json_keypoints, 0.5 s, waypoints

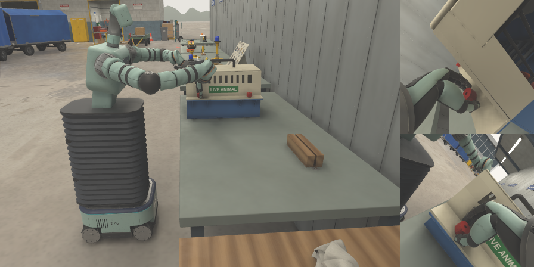R 530 -168 146, -2 23 -97, -13 96 23, 31, tips 13 16 104, 18 61 106, 3 60 105. L 533 160 148, 24 -3 -97, -97 8 -24, 32, tips 13 -17 105, 18 -61 105, 4 -63 106. Base. Camera 461 -1630 507, 4 93 -37, 100 -5 -2
{"right": {"points": [532.5, -196.0, 262.7, 533.4, -192.6, 140.0, 526.9, -143.1, 152.1], "thumb": [12.9, 16.5, 104.4], "index": [18.2, 61.1, 105.6], "middle": [3.3, 59.8, 105.1]}, "left": {"points": [504.4, 163.3, 264.4, 507.5, 162.1, 141.6, 558.2, 158.0, 154.1], "thumb": [13.1, -16.9, 104.7], "index": [17.7, -60.9, 105.2], "middle": [3.7, -63.0, 106.0]}, "base": [0.0, 0.0, 0.000]}

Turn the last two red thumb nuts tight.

{"right": {"points": [530.9, -194.0, 262.1, 531.1, -188.1, 140.3, 525.7, -145.6, 150.3], "thumb": [12.8, 16.4, 104.3], "index": [18.2, 52.7, 105.7], "middle": [3.4, 53.5, 105.3]}, "left": {"points": [508.7, 168.7, 262.4, 516.1, 167.5, 140.8, 557.7, 164.0, 150.9], "thumb": [12.6, -24.2, 104.7], "index": [17.9, -57.5, 105.3], "middle": [3.7, -60.5, 104.9]}, "base": [0.0, 0.1, 0.000]}
